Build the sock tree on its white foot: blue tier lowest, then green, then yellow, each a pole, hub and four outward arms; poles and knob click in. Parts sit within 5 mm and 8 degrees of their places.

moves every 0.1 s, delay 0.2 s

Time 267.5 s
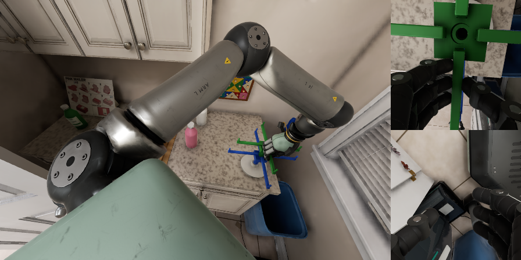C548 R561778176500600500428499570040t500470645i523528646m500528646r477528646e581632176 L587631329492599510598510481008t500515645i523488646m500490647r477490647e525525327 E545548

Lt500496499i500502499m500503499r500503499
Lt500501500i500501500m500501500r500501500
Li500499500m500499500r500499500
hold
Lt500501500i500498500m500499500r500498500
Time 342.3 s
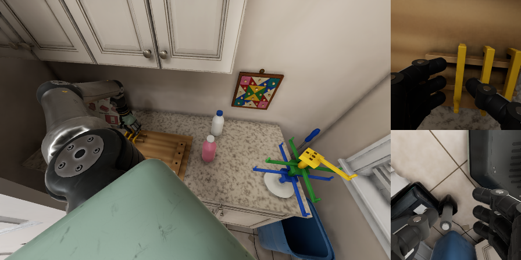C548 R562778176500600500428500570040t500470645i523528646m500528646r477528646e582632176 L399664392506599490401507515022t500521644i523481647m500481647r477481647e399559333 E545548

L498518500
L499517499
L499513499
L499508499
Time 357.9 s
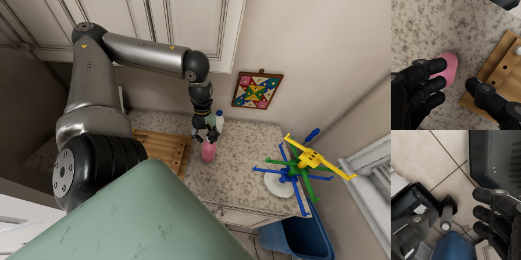C548 R561778176500600500428500570040t500470645i523528646m500528646r477528646e582632175 L509615338511599496403510477022t500520645i523481646m500481646r477481647e430531352 E545548

L460535511501505502500
L461536512501505502500
L461535513500505501500
L460534514500505501500
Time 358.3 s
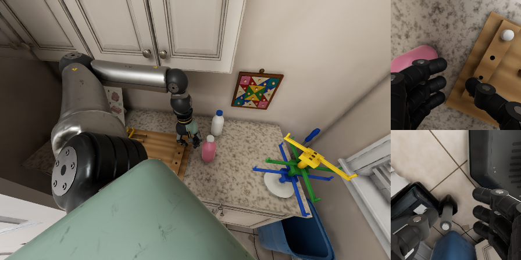C548 R561778176500600500428500570040t500470645i523528646m500528646r477528646e582632175 L494628342511599496402510483022t500520645i523481646m500481646r477481647e413547346 E545548

Re500500500 L459532515501504501500e474516476
L458530517501504501500e477507477
L453530520501505502500e478503477
L454527519501505501500e482500480
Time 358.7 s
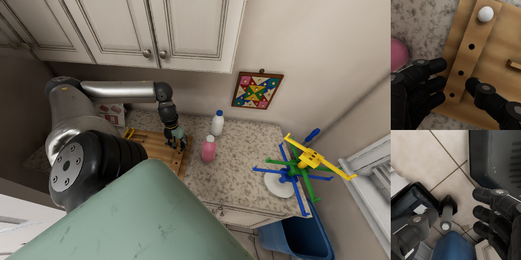C548 R561778176500600500428500570040t500470645i523528646m500528646r477528646e582632175 L478643349509599495401508490022t500520645i523481646m500481646r477481647e401558336 E545548

L457524520501504501500
L455522520501504501500
L456518520500504501500
L454515520500504501500
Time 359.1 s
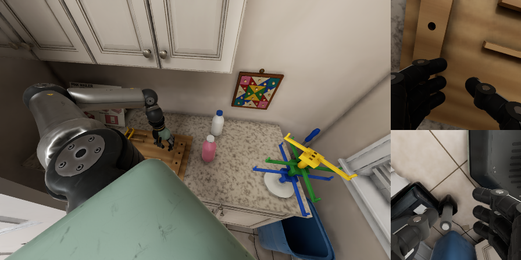C548 R561778177500600500428500570040t500470645i523528646m500528646r477528646e582632175 L457657359507600495400507497022t500520645i523481646m500481646r477481647e394558328 E545548

L453512521500504501500e494502491
L451509521500504501500e496502494
L451505520499504500500e498499497
L452502520499504500500e500499499
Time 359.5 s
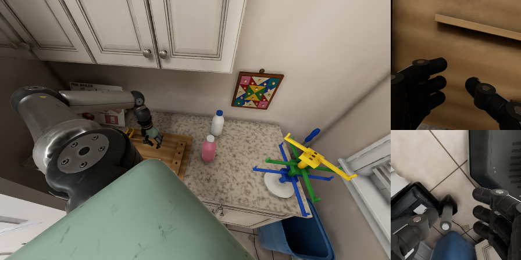C548 R561778176500600500428500570040t500470645i523528646m500528646r477528646e583631175 L437664368506600494400506503022t500520645i523481646m500481646r477481647e390558323 E545548

L450499520499503500500
L451495519499503500500
L451493519499503500500
L452493519499503500500
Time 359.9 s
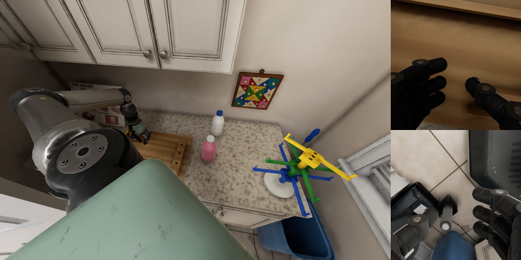C548 R561778176500600500428500570040t500470645i523528646m500528646r477528646e582632175 L415667378506599492401507509022t500520645i523481646m500481646r477481647e390558323 E545548

L455494520500503501500
L462495521500503501500
L476497519
L489499516501501501500
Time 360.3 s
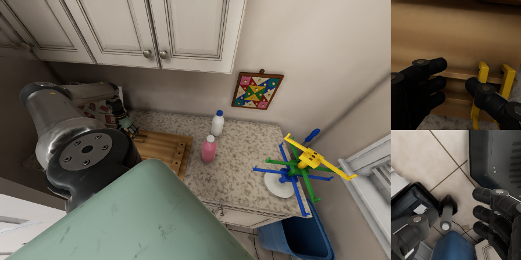C548 R562778176500600500428500570040t500470645i523528646m500528646r477528646e582632175 L394664387506599490401508513022t500520645i523481646m500481646r477481647e395557329 E545548

L496500508
hold
L499498498
hold
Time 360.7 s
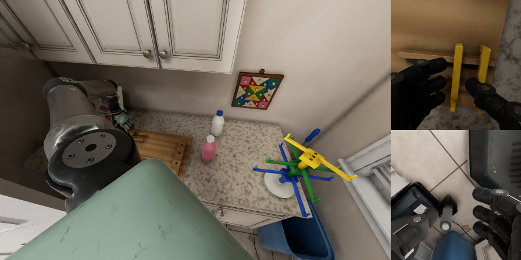C548 R562778176500600500428500570040t500470645i523528646m500528646r477528646e582632175 L388664393506599490401507515022t500520645i523481646m500481646r477481647e402558336 E545548

L500500499
L501503499
L501507498
L501512498500501500500
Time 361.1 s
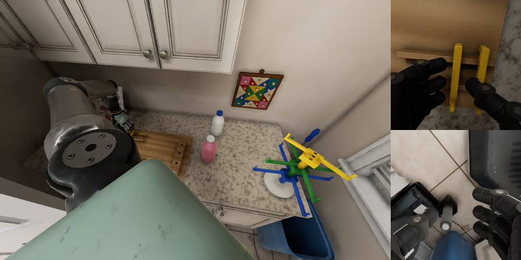C548 R562778176500600500428500570040t500470645i523528646m500528646r477528646e582632175 L387664394505599490401507515022t500520645i523481646m500481646r477481647e402558336 E545548

L501516499
L500517499
L500516499
L500513499
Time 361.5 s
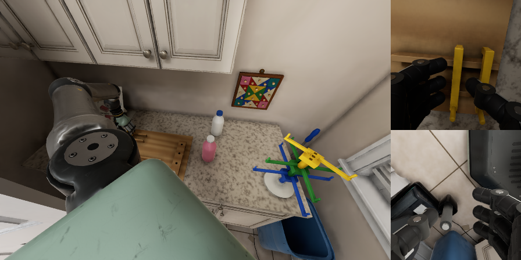C548 R562778176500600500428500570040t500470645i523528646m500528646r477528646e582632175 L388670393505599490402507516022t500520645i523481646m500481646r477481647e404559338 E545548

L500509499
hold
hold
hold
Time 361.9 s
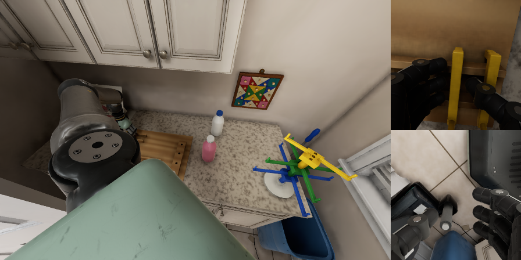C548 R562778176500600500428500570040t500470645i523528646m500528646r477528646e582632175 L388676393506599490402507516022t500520645i523481646m500481646r477481647e407561340 E545548

L500499498
Lt500497500i500501500m500501500r500503500
L500499498501501501500t500494500i500505500m500505500r500506500
L501499497
Lt500494500i500505500m500505500r500506500
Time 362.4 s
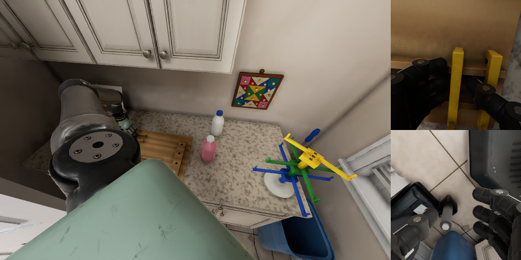C548 R562778176500600500428500570040t500470645i523528646m500528646r477528646e582632175 L388677393506599490402507516021t500520645i523481646m500481646r477481647e407561340 E545548

Lt500494500i500505500m500505500r500506500
Lt500494500i500505500m500505500r500506500
Lt500499499i500501500m500505500r500501499
Lt500493497i500503499m500502499r500504498
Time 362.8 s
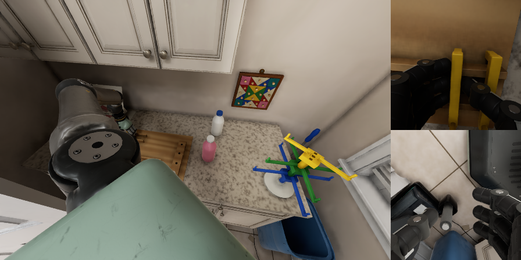C548 R562778176500600500428500570040t500470645i523528646m500528646r477528646e582632175 L388677393505599490402506517010t500514646i523486647m500486647r477487647e406561340 E545548

Lt500483492i500508497m500507497r500509496
Lt500474486i500512494m500511494r500514494
Lt500474485i500514494m500513494r500515494
Lt500474486m500514494
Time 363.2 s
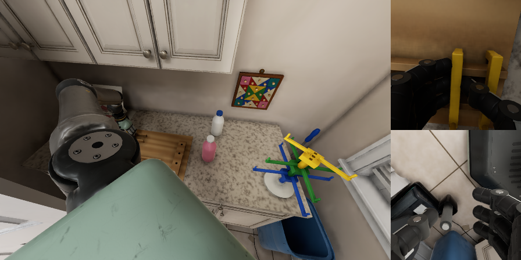C548 R562778176500600500428500570040t500470645i523528646m500528646r477528646e582632175 L388677393505599490402506517007t500513645i523487647m500488647r477489647e406561340 E545548

Lt500475486r500516493
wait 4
L501499497
L502498497
hold
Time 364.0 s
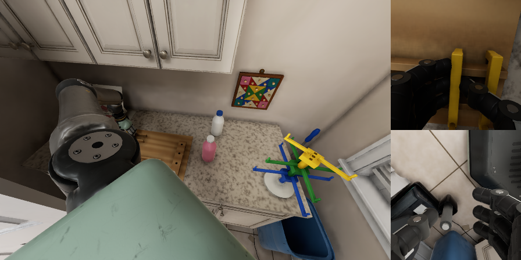C548 R562778176500600500428500570040t500470645i523528646m500528646r477528646e582632175 L388677393505599490402506517006t500512645i523488646m500488646r477489647e406561340 E545548

hold
L500492498
L501485498
L507481496
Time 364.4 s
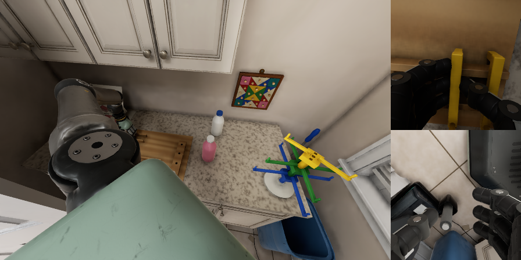C548 R562778176500600500428500570040t500470645i523528646m500528646r477528646e582632175 L389677393505599490402506517006t500512645i523488646m500488646r477489647e405560339 E545548

L516481495
L530483492502501501500
L543485490505503503500
L550486488510503504500
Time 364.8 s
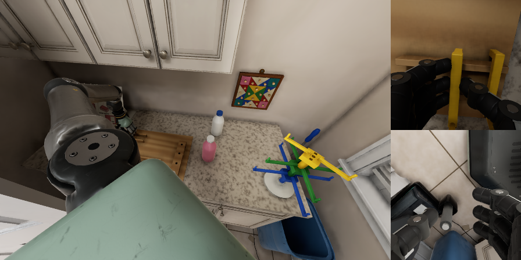C548 R562778176500600500428500570040t500470645i523528646m500528646r477528646e582632175 L391671392505599491402506517006t500512645i523488646m500488646r477489647e401558335 E545548

L552486487514503505500
L552485486515502505500
L553485487514502503500
L553484487510503501500
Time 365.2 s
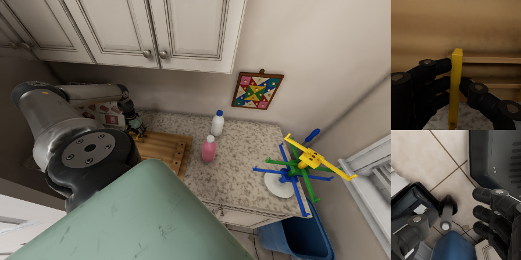C548 R562778176500600500428500570040t500470645i523528646m500528646r477528646e582632175 L409664389499600502402499521006t500512645i523488646m500488646r477489647e391555324 E545548

L550483487506503499500
L550481486503504497500
L549479485501504497500
L547477484500504497500
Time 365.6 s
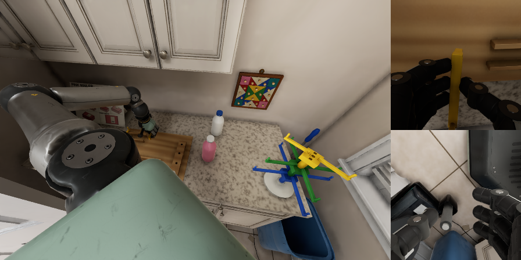C548 R561778177500600500428500570040t500470645i523528646m500528646r477528646e582632176 L434657383495598521403490523006t500512645i523488646m500488646r477489647e390554322 E545548

L548476484499504497500
L547475484499505497500
L546474484500505497500
L545473484500505497500
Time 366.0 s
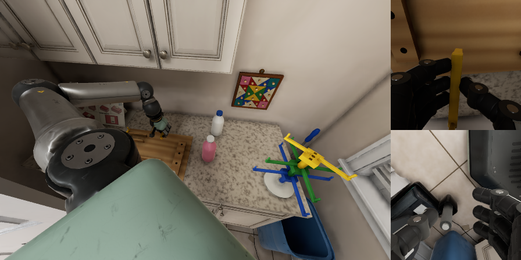C548 R561778177500600500428500570040t500470645i523528646m500528646r477528646e582632176 L455647377501598522404494529006t500512645i523488646m500488646r477489647e394554328 E545548

L542474484500505497500
L529481488
L517488493499502499500
L510493495
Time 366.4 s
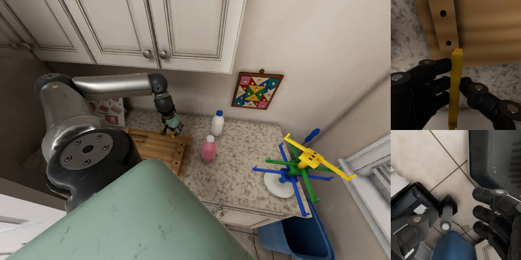C548 R561778176500600500428500570040t500470645i523528646m500528646r477528646e582632175 L474636371507597522407498536006t500512645i523488646m500488646r477489647e401554336 E545548

L508493496500501499500
L509493495500501499500
L510492495500501499500
L510493495500502499500
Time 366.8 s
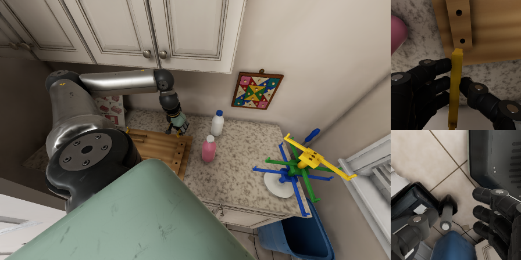C548 R561778176500600500428500570040t500470645i523528646m500528646r477528646e582632175 L480632369508597521408500538006t500512645i523488646m500488646r477489647e404554339 E545548

L511493495t500476487i500514494m500514494
L512492494500501499500e508498506
Re499500501 L518487492499502499500e512489509
Re501500501 L524483490499503498500e517483512
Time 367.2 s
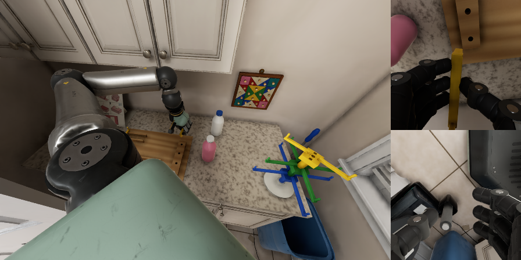C548 R561778176500600500428500570040t500470645i523528646m500528646r477528646e582632175 L485629367510597521408501540006t500512645i523488646m500488646r477489647e407554342 E545548

L530477488500504498500e523477514
L539471484500506498500e530474518
L545467481499507498500e536468518
L546470478498507498500e537462514
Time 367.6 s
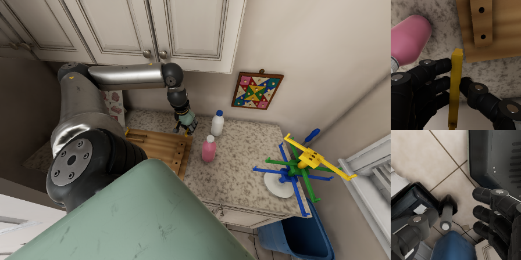C548 R561778176500600500428500570040t500470645i523528646m500528646r477528646e582632176 L493624364513597519410503543006t500512645i523488646m500488646r477489647e413549345 E545548

L543472479497506498500e537461509
L542472478495506500500e540460506
L543473477493507502500e546458503
L542475477492508504500e550463500
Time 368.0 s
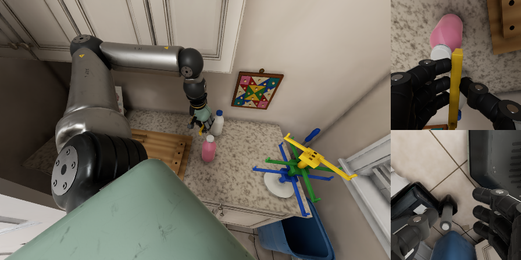C548 R561778176500600500428500570040t500470645i523528646m500528646r477528646e582632176 L512612356517597516415506552006t500512645i523488646m500488646r477489647e428534352 E545548

L542476476491507505500e552470498
L543477473491507506500e555468492
L542478472492507507500e557469487
L541479470493508507500e557475484
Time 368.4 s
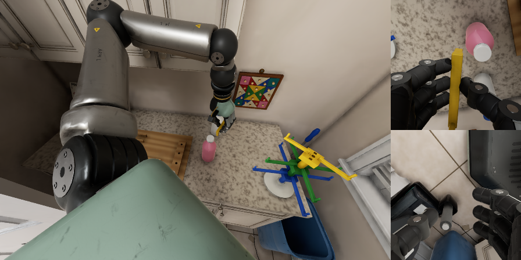C548 R561778176500600500428500570040t500470645i523528646m500528646r477528646e582632176 L531601346512599502420508560006t500512645i523488646m500488646r477489647e450517352 E545548

L540482469494508506500
L536489472496507504500
L529496476498506502500
L518504485500504500500
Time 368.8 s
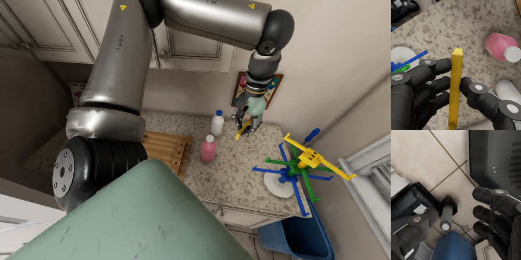C548 R561778176500600500428499570040t500470645i523528646m500528646r477528646e582632176 L548592333500600491427506568006t500512645i523488646m500488646r477489647e474506346 E545548

L508508492500502499500
L501506498
hold
L498500500
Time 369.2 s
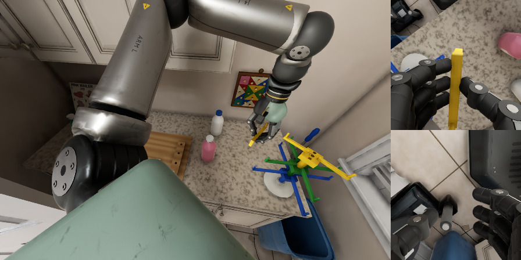C548 R560778177499600500428499570040t500470645i523528646m500528646r477528646e581632176 L557593326498599490431506572006t500512645i523488646m500488646r477489647e485506343 E545548

hold
hold
hold
L497500501
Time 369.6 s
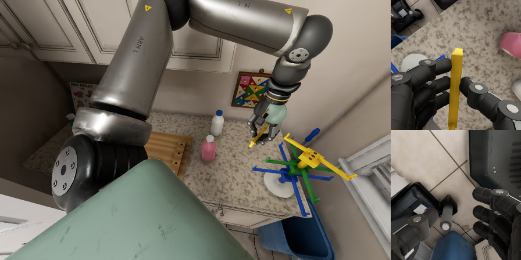C548 R561778176500600500428499570040t500470645i523528646m500528646r477528646e582632176 L558594326498599489431506572006t500512645i523488646m500488646r477489647e486506343 E545548

hold
hold
L498499500
hold
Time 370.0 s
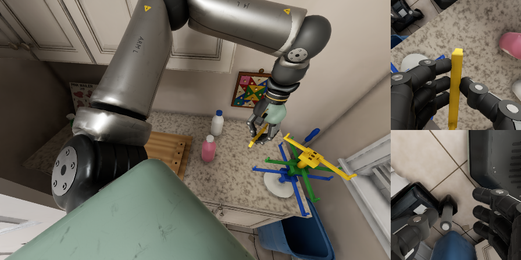C548 R561778176500600500428499570040t500470645i523528646m500528646r477528646e581632176 L558594326498599490431506572006t500512645i523488646m500488646r477489647e485506344 E545548

hold
B502497498
B509488492
B518475484
B526464477
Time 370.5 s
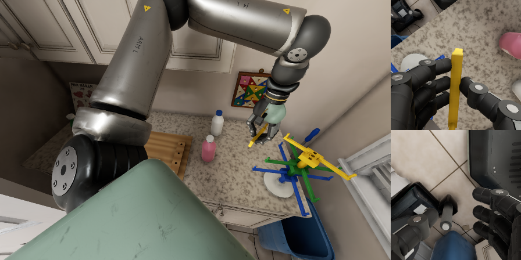C548 R561778176500600500428499570040t500470645i523528646m500528646r477528646e582632175 L557594326498599490431506572006t500512645i523488646m500488646r477489647e486506344 E545548

B530460474
B529461475
B523469480
B514480487
